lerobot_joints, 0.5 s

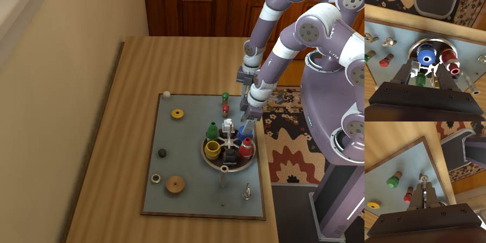R joints 13 -3 77 92 36 17 -123, 318 -209 898, 4 16 -99, -97 26 0, 12. L joints -42 19 43 102 -36 11 77, 336 -28 929, 17 0 -98, 1 100 0, 62. Torso joints 779. Base. Camera 506 795 1873, 5 -66 -75, -100 -5 -3
{"right_j1.pos": 12.8, "right_j2.pos": -3.2, "right_j3.pos": 76.9, "right_j4.pos": 92.2, "right_j5.pos": 36.1, "right_j6.pos": 16.7, "right_j7.pos": -122.6, "right_grip.pos": 13, "left_j1.pos": -42.4, "left_j2.pos": 18.7, "left_j3.pos": 42.7, "left_j4.pos": 101.6, "left_j5.pos": -36.1, "left_j6.pos": 11.5, "left_j7.pos": 76.9, "left_grip.pos": 66, "t1.pos": 779.5, "forward.pos": 0.0, "left.pos": 0.0, "turn_left.pos": 0.0}

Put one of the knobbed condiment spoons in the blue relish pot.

{"right_j1.pos": 7.4, "right_j2.pos": -6.9, "right_j3.pos": 67.7, "right_j4.pos": 101.6, "right_j5.pos": 31.1, "right_j6.pos": 19.0, "right_j7.pos": -111.8, "right_grip.pos": 0, "left_j1.pos": -30.8, "left_j2.pos": 18.4, "left_j3.pos": 23.3, "left_j4.pos": 107.3, "left_j5.pos": -17.0, "left_j6.pos": 22.2, "left_j7.pos": 48.8, "left_grip.pos": 56, "t1.pos": 779.5, "forward.pos": 0.0, "left.pos": -0.1, "turn_left.pos": 0.0}
